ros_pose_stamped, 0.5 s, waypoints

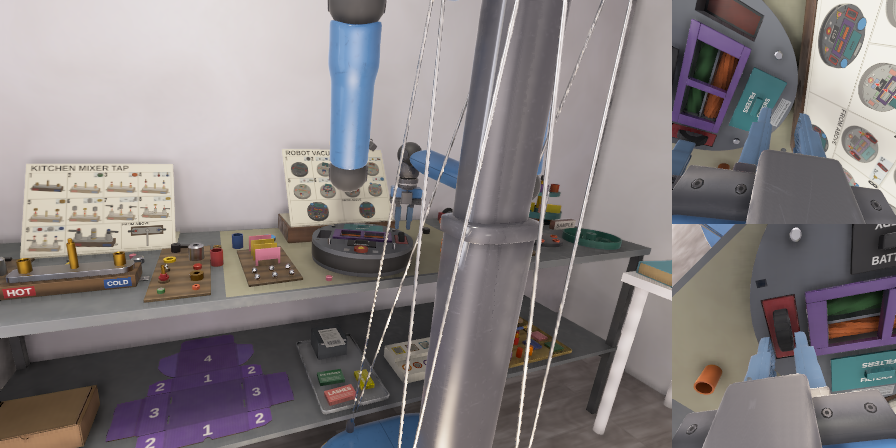R 324 -75 120, 0 1 -100, 42 91 1, 24. L 493 60 222, 15 -5 -99, 98 -12 16, 28. Base. Camera -622 489 422, 91 -32 -28, -32 -95 4
right_pose: {position: {x: 0.3240, y: -0.0751, z: 0.1199}, orientation: {x: 0.214, y: 0.977, z: 0.003, w: 0.001}}
right_gripper: {position: 0.0242}
left_pose: {position: {x: 0.4927, y: 0.0595, z: 0.2215}, orientation: {x: 0.747, y: 0.660, z: 0.040, w: 0.071}}
left_gripper: {position: 0.0277}
base: {forward: 0.0000, left: 0.0000, turn_left: 0.000}

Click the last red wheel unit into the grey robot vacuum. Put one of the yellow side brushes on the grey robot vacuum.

right_pose: {position: {x: 0.3377, y: -0.0785, z: 0.1552}, orientation: {x: 0.370, y: 0.928, z: 0.048, w: 0.012}}
right_gripper: {position: 0.0352}
left_pose: {position: {x: 0.4928, y: 0.0592, z: 0.2214}, orientation: {x: 0.747, y: 0.660, z: 0.040, w: 0.071}}
